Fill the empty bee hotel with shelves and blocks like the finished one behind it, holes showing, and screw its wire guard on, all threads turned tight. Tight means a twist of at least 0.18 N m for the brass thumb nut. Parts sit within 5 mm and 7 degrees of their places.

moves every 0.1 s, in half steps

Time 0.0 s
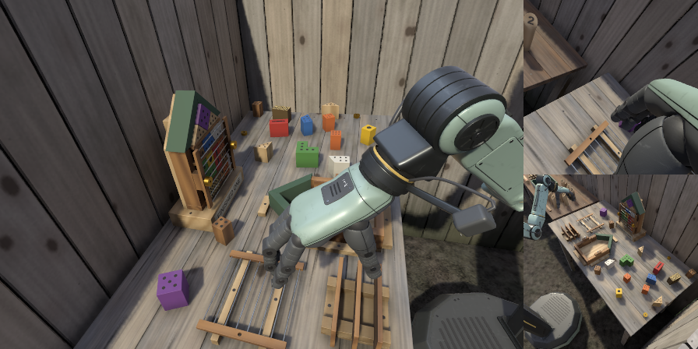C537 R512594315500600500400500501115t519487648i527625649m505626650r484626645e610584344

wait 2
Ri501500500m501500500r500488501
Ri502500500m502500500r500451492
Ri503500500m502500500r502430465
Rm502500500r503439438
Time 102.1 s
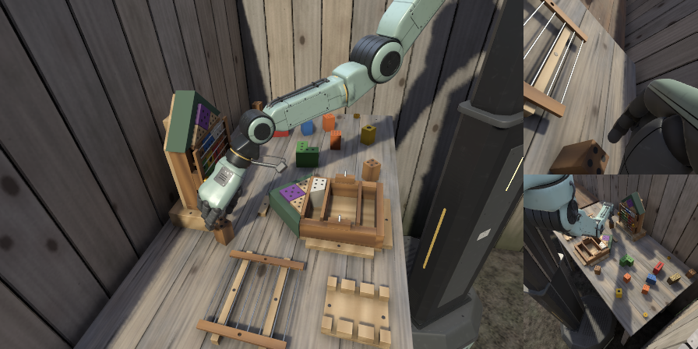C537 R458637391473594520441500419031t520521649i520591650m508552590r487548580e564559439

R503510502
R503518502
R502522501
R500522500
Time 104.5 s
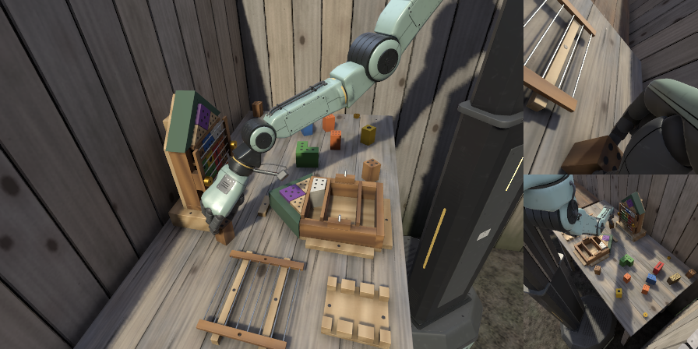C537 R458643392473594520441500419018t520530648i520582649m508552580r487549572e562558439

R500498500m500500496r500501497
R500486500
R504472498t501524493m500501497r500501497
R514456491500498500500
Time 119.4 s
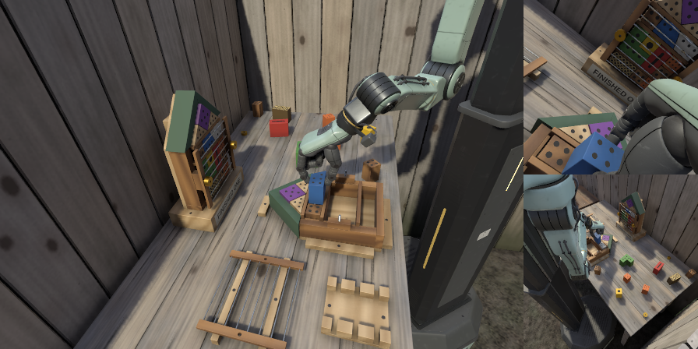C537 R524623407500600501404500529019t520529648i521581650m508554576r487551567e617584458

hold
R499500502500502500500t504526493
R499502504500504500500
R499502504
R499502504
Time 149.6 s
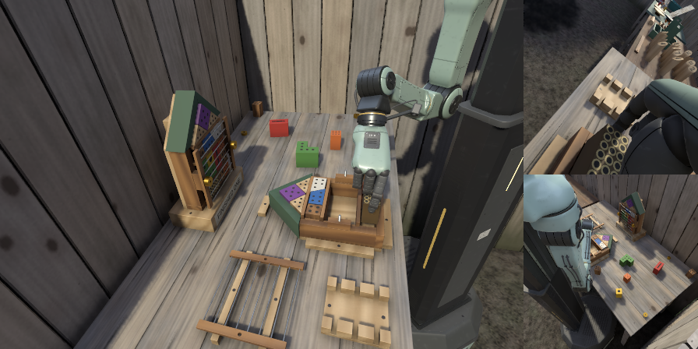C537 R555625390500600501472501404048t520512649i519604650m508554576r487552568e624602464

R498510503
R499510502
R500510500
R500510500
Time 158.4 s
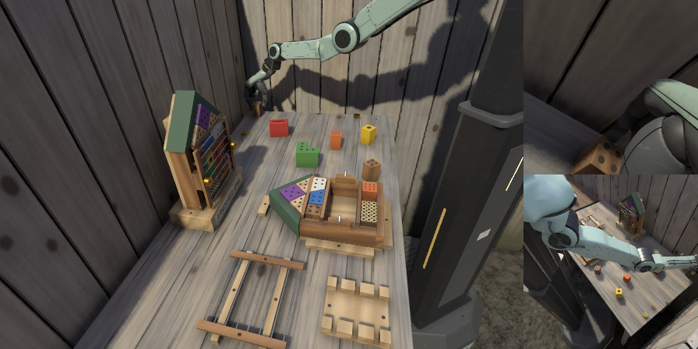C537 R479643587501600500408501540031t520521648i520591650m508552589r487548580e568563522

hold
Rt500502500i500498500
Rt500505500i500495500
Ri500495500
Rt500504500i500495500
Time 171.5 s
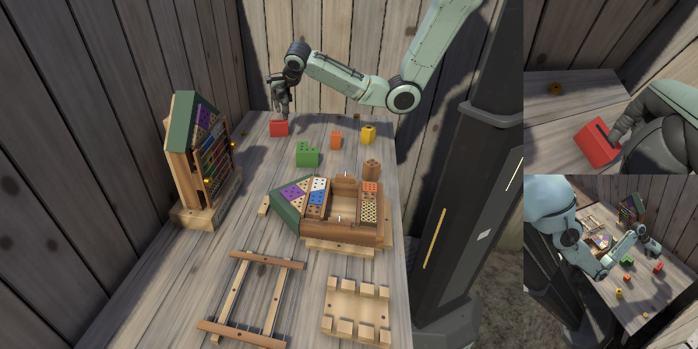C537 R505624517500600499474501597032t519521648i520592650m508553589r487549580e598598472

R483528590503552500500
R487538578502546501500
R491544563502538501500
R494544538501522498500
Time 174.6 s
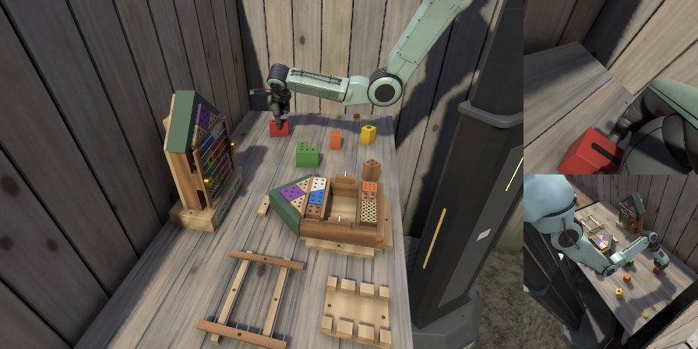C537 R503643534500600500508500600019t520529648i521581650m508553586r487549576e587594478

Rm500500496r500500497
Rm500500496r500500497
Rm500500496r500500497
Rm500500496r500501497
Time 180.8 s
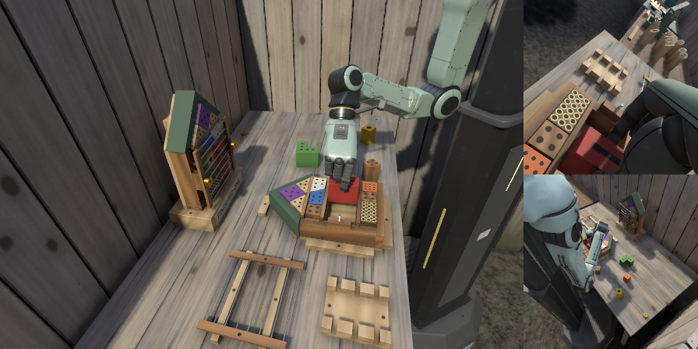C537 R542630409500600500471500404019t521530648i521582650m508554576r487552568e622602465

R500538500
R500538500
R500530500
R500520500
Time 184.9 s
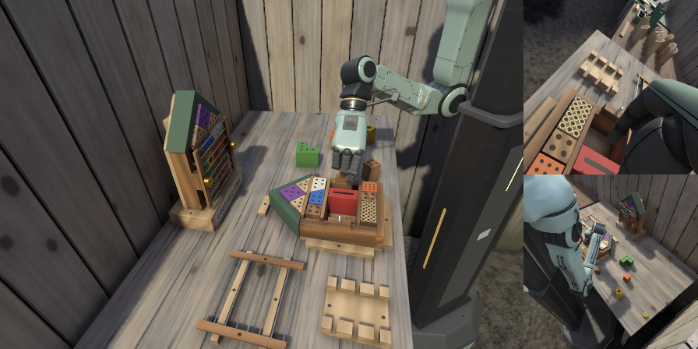C537 R548624411500600500464500407028t520524649i520589650m508552589r487548579e629602467

hold
R500500500
hold
hold
B495500503
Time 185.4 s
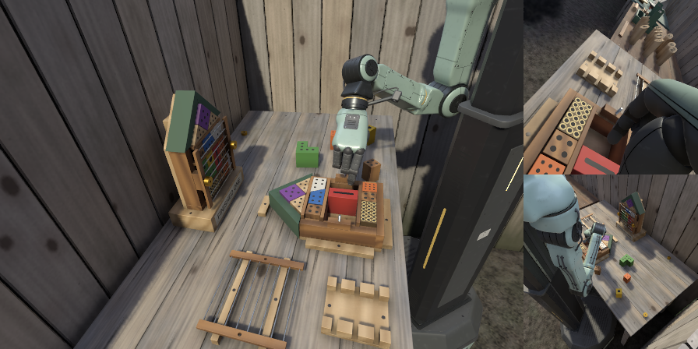C537 R548624411500600500463500407028t520524649i520589650m508552589r487548579e629602467

B487500509
B478500515
B470499520
B462499525
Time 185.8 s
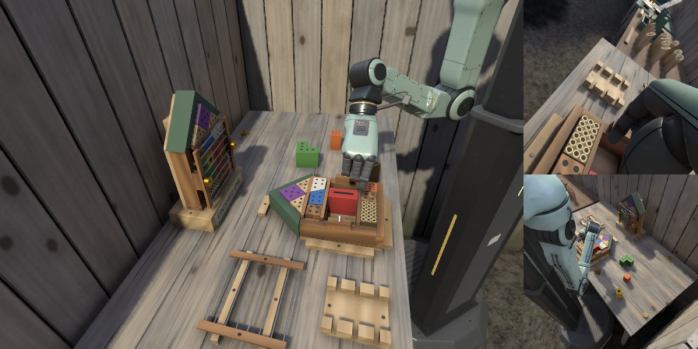C537 R552624403500600499466499406028t520524649i520589650m508552589r487548579e632602458

B455499528
R501500498 B449499532
B445498536
B442498538
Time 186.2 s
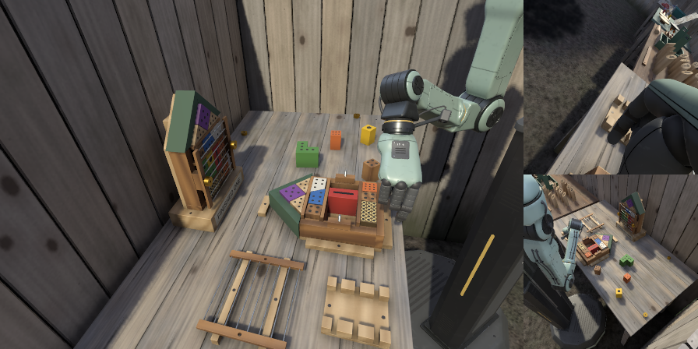C537 R568624372500600500476500403028t520524649i520589650m508552589r487548579e640602438

B440498538
B439498538
B441498538
B444498537
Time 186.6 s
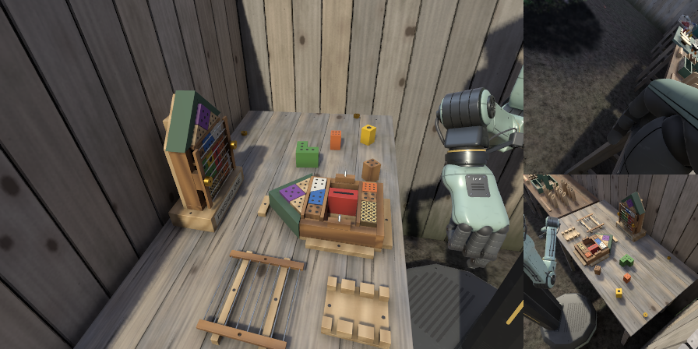C537 R589624341500600500488500401028t520524649i520589650m508552589r487548579e653602416

B447498534
B452498530
B459499526
B466499521
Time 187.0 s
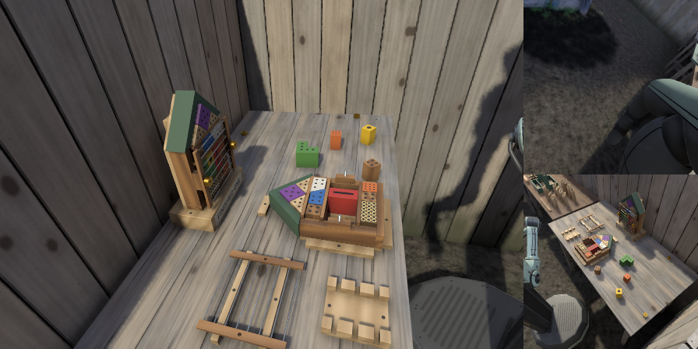C537 R607624320500600500497500400028t520524649i520589650m508552589r487548579e665602398

B474499516
B483499511
B492500505
hold
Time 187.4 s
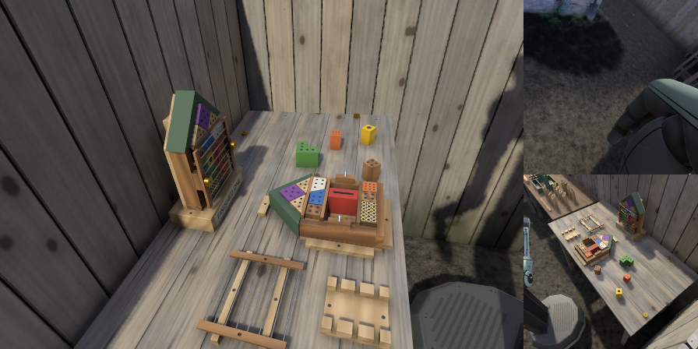C537 R617624310500600500501500400028t520524649i520589650m508552589r487548579e670602392

hold
hold
R500500500
hold
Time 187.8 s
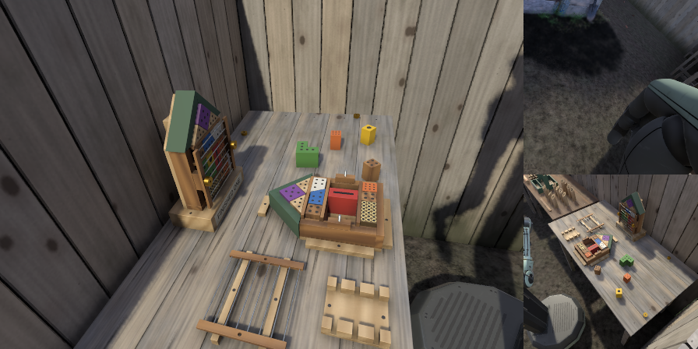C537 R617624310500600500501500400028t520524649i520589650m508552589r487548579e670602392

hold
hold
R488500513500504500500t500499500i500501500
R472502527500508500500t500497500i500503500
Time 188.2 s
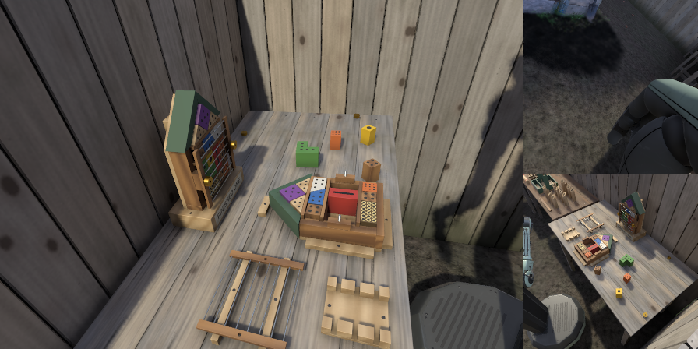C537 R616624311500600500500500400028t520523649i520589650m508552589r487548579e670602392

R457504545500512500500
R443506563500518500500
R430506580500524500500
R423506593502526501500
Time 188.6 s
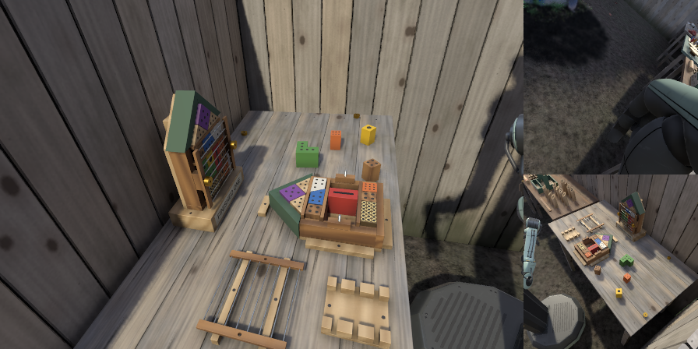C537 R604625324500600499487499401032t520521649i520592650m508553590r487548579e672602392

R426506599502528501500
R429506602502528501500
R436508607504528501500
R440508610504530501500
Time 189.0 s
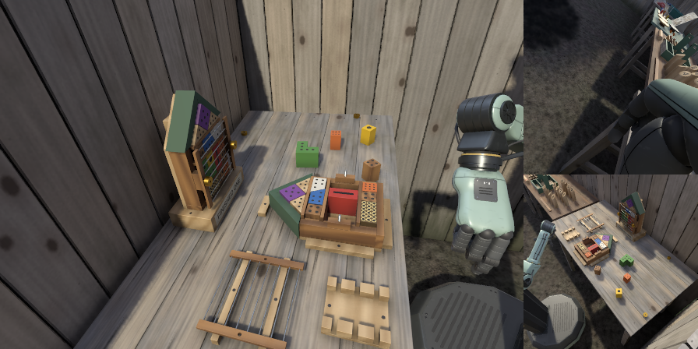C537 R588626346500600499466499406032t520521649i520592650m508553590r487548579e671602391

R444508613502530501500
R448508616502530501500
R457508618504530501500
R463506620504530501500
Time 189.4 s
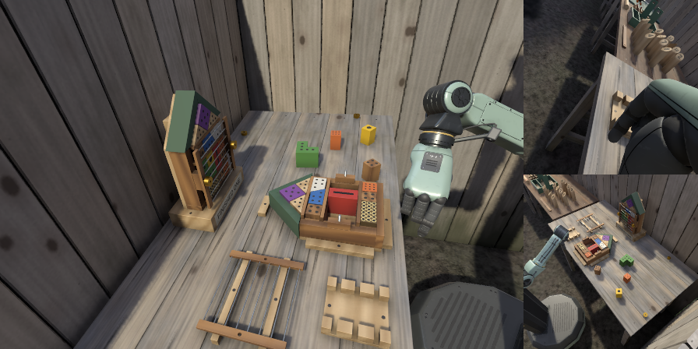C537 R577628371500600498446499416032t520521649i520592650m508553590r487548579e668602390

R469508622503528500500
R475508624503530500500
R481508626504530501500
R488508626504528501500
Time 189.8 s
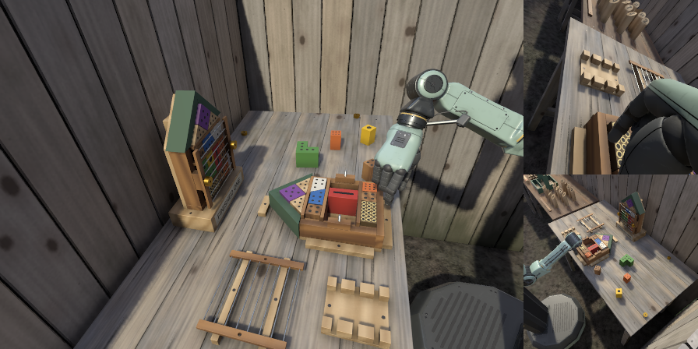C537 R571630398500600499429499430032t520521649i520592650m508553590r487548579e663602392

R496508626503528500500
R501510626503530500500
R507512625503528500500
R512512621503526500500
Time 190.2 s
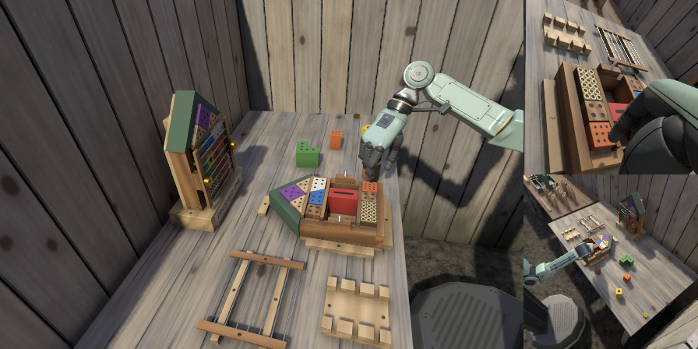C537 R570632422500600499417499445032t520521649i520592650m508553590r487548579e659602397

R513512610503524500500
R513512590504520498500
R510514560504514498500
R505516534503508500500
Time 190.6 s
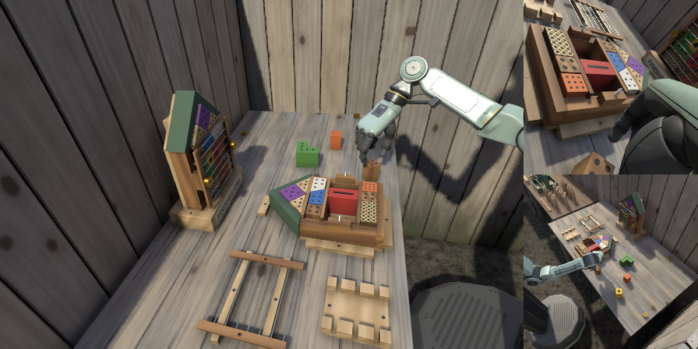C537 R573635445500600499408500460032t520521649i520592650m508553590r487548579e656601402

R502510514
hold
hold
hold
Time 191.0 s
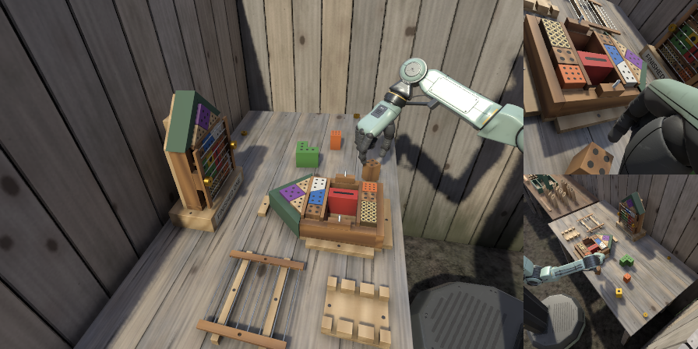C537 R574637447500600500408500461032t520521649i520592650m508553590r487548579e656601403

R498506499
R498512499
R498518499
R500522500
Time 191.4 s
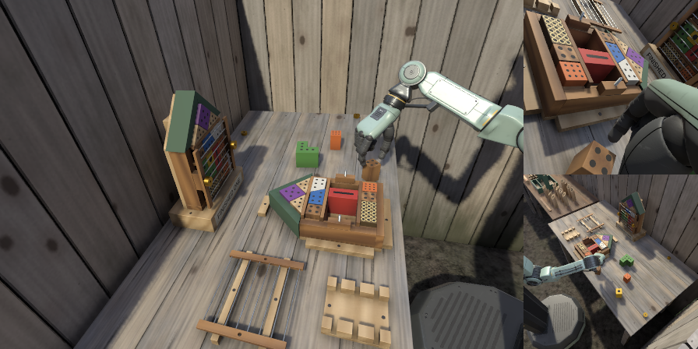C537 R573639447500600500408500461032t520521649i520592650m508553590r487548579e656601402

R500522500
R500518500
R500510500
R500504500
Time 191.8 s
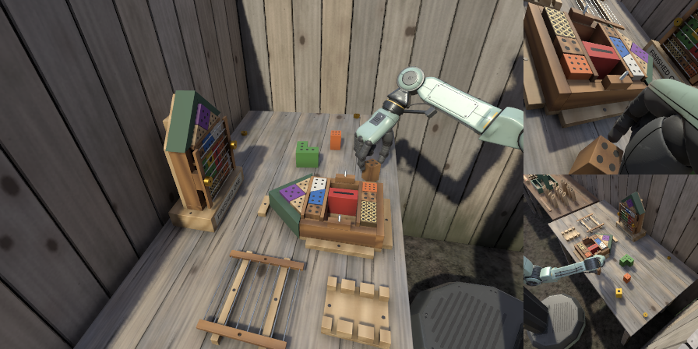C537 R573643447500600500408500461032t520521649i520592650m508553590r487548579e657601402

hold
Rt500502500i500499500
Rt500506500i500496500
hold
Ri500496500
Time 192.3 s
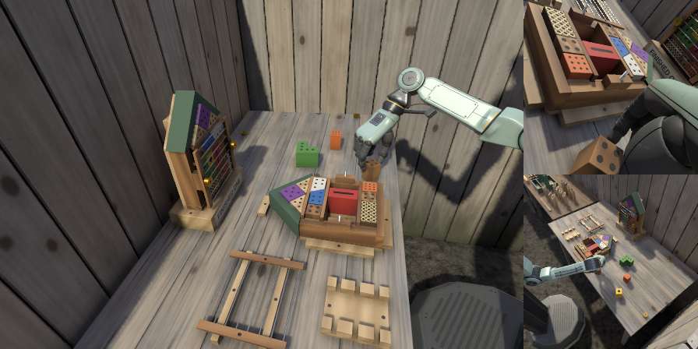C537 R573643447500600500408500461025t520526649i520588650m508553590r487548579e657601402

Rt500504500i500496500
Ri500496500
Rt500503500i500496500
Rt500504500i500496500
Rt500499500i500496500
Rt500505499i500496499
Rt501514497i502487497m500500497r500501497
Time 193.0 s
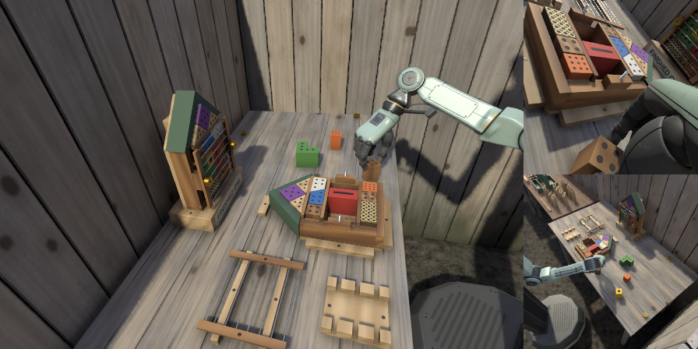C537 R573643447500600500408500461021t520528649i520583650m508553590r487548579e657601402

Rt502524493i503479494m500499496r500500496
Rt502525493i503477494
Rt502525493i504476493m500500496r500500497
Rm500500496r500500497
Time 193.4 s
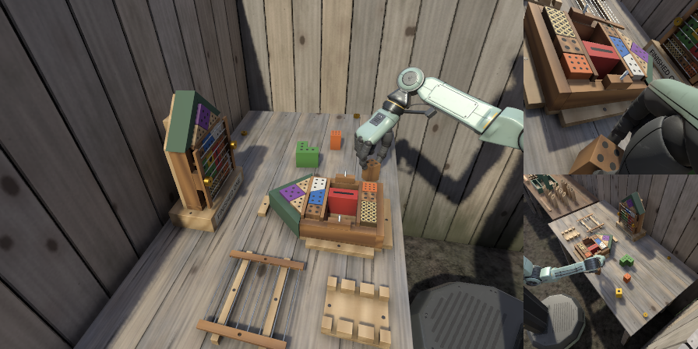C537 R573643447500600500408500461017t520531648i520583650m508552585r487548575e657601402

Rm500500496r500500497
Rm500500496r500501497
R500498500m500500496r500501497
R500484500
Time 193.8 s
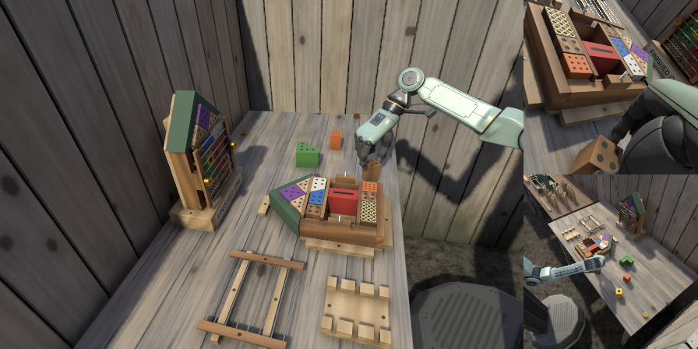C537 R573643447500600500408500461017t520531648i521583650m508552581r487549572e657601402

R500466497m500501497r500501497
R502446487500504500500
R500430473500512500500
R498426446498522499500m500501498r499501498
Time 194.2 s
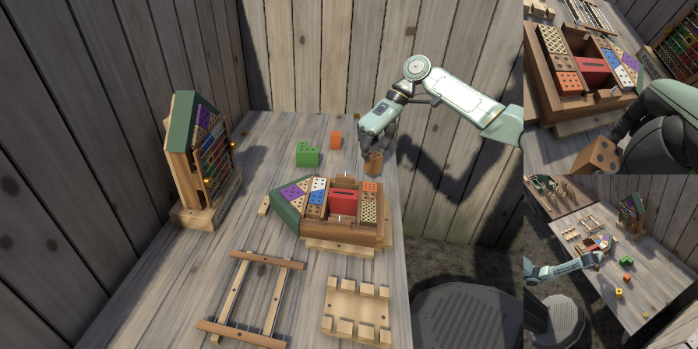C537 R573632444500600500406500465018t520531648i521583650m508553577r487550568e657601401

R493434422498532499500
R479452417500540500500
R465470424500544500500
R447482438500544500500
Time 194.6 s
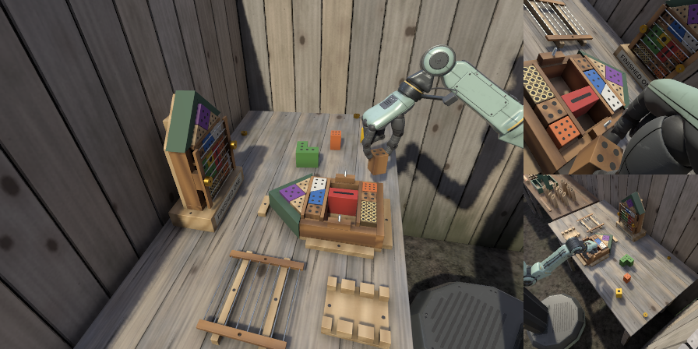C537 R569620427501600501400501493018t520531648i521583650m508554575r486551567e663602393

R433490450500544500500
R424496465499540502500
R426500479499534502500
R447508491499522502500
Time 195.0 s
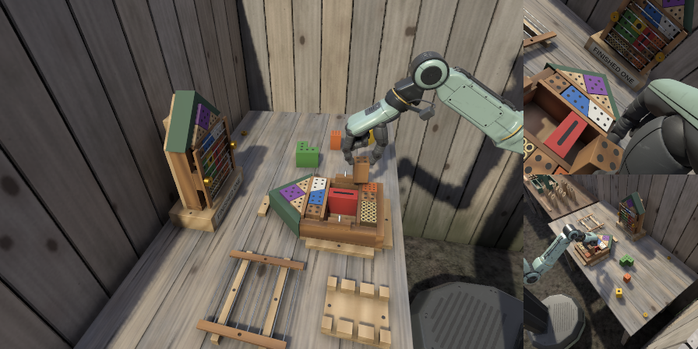C537 R554619419501600500403501523018t520531648i521583650m508554575r486551567e657602393

R470514497500512503500
R487512500502506501500
Rt504524493
hold
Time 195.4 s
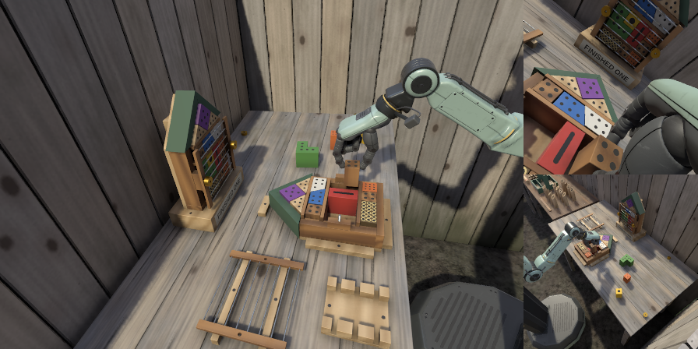C537 R550621418501600501404500529018t520531648i521583650m508554575r486551567e654601394

hold
hold
hold
R502500501499500502500
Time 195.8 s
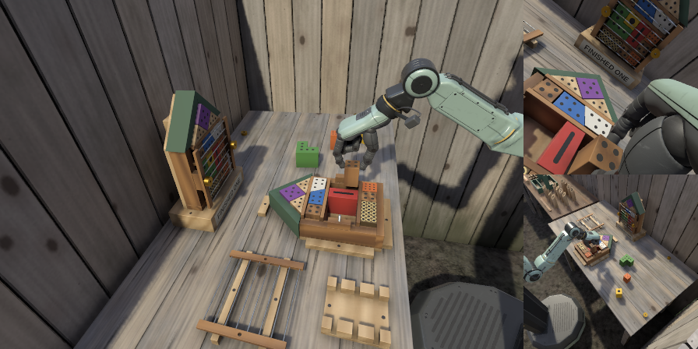C537 R550621418501600501404500529018t521531648i521583650m508554575r486551567e655601394

R503502502500502503500
R503502502500504503500
R503502500
R501504498
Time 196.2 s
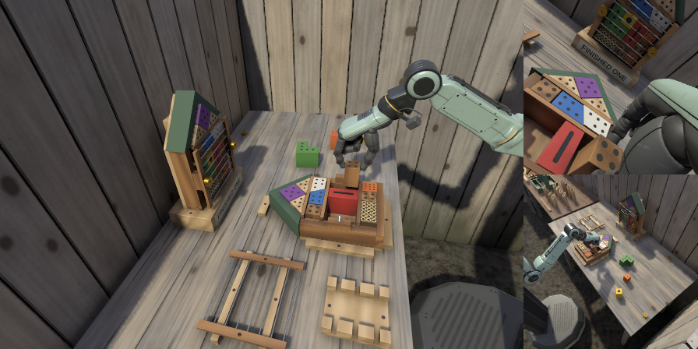C537 R550622418499600501405499531018t521531648i521583650m508554575r486551567e656602393

R500506500
R500508500
R500510500
R500510500
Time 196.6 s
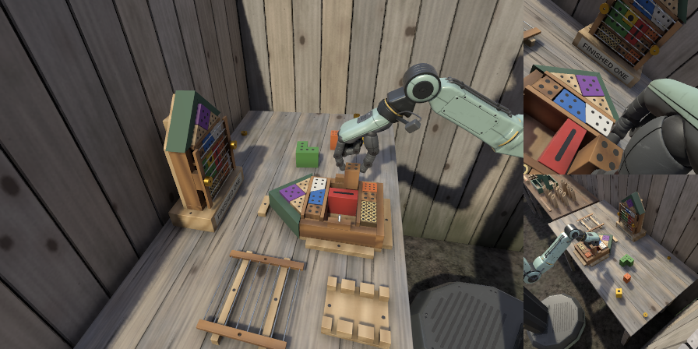C537 R550624418499600501405499531018t521531648i521583650m508554575r486551567e657602393

R500508497
R501508496
R501510496
R501510498
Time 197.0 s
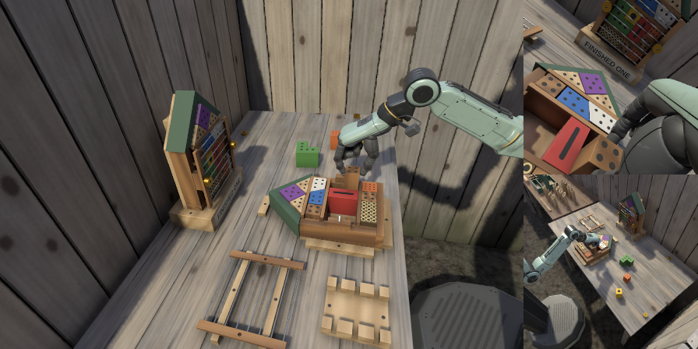C537 R550626418499600501405499531018t521531648i521583650m508554575r486551567e658602393

R500510500
R500512500
R501510498
R501508498
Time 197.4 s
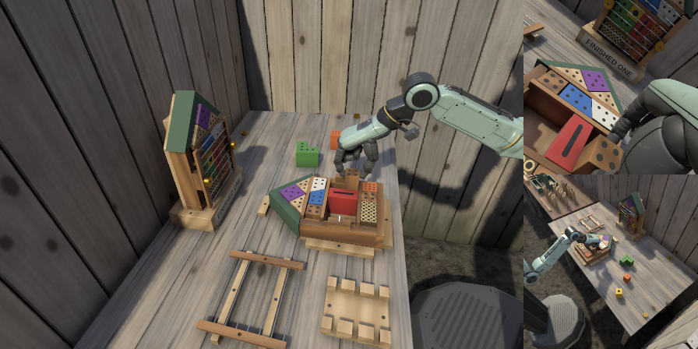C537 R550629418499600501405499531018t521531648i521583650m508554575r486551567e659602392

R500504500
hold
hold
R499514502
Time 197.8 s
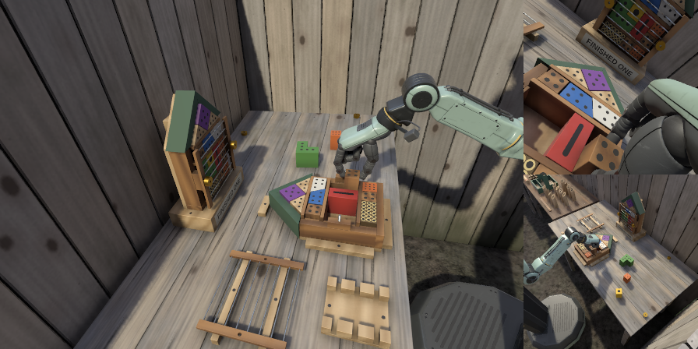C537 R550629418499600501405499531018t521531648i521583650m508554575r486551567e659602392

R500526503
R502528501
R500524500t501518495i502481495
R500514500t500506499i500494499
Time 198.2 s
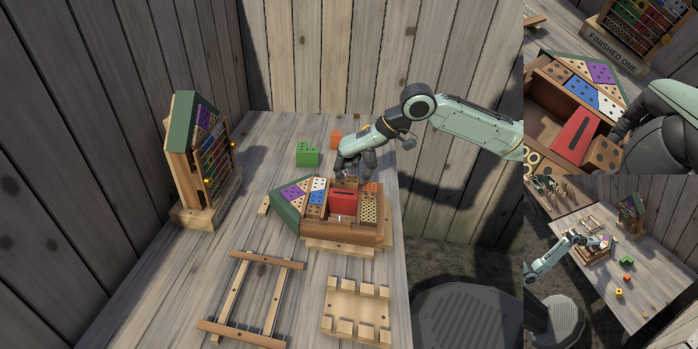C537 R550635418499600501405499531018t521531648i521583650m508554575r486551567e661602392

Rt500499500i500501500
hold
Rt500499500
Rt500499500i501500500
Rt500497500i500502500
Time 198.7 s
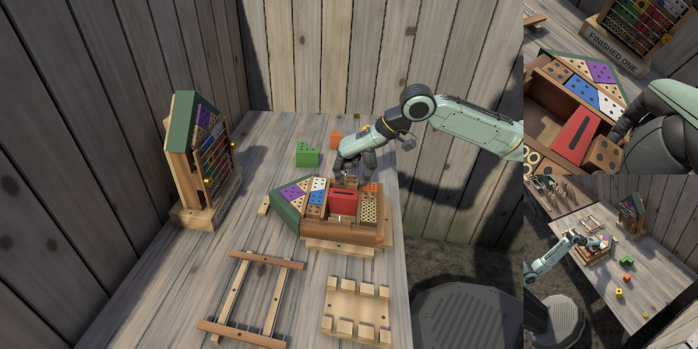C537 R550635418499600501405499531021t521530648i521585650m508554575r486551567e661602392

Rt500495500i500504500
Rt500494500
Rt500494500i500501500
Ri500499500m500500501r500500501
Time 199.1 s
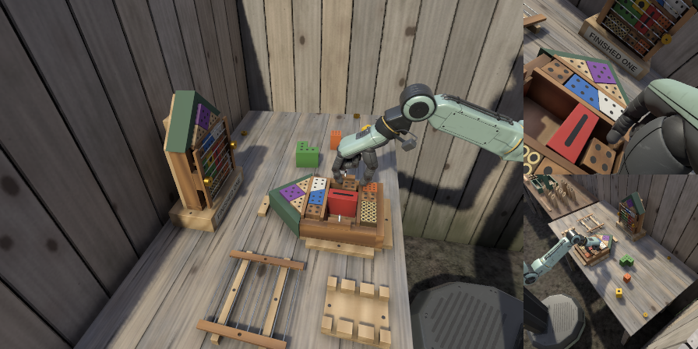C537 R550635418499600501405499531027t521525648i521589650m508554575r486551567e661602392

Rt500497500
hold
hold
hold
R500484500
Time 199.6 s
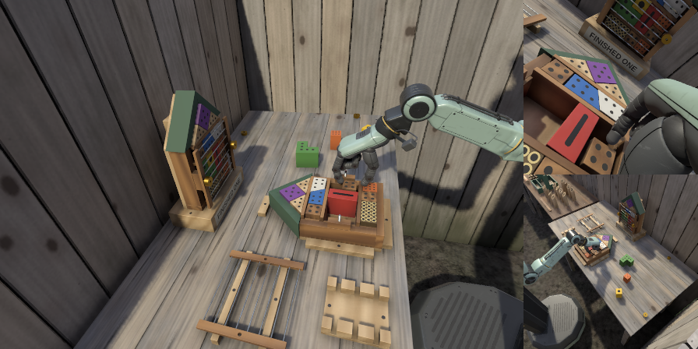C537 R550635418499600501405499531029t521523648i521588650m508554576r486551568e661602392

R499470502t500497501i500502500m500499504r500498503
R487466510500508500500t499495501i499506500m500500507r501498507
R474470521500516500500t499492500i499510500m500500507r501497508
R459480535500528500500t499491500i499511500m500500507r500499507
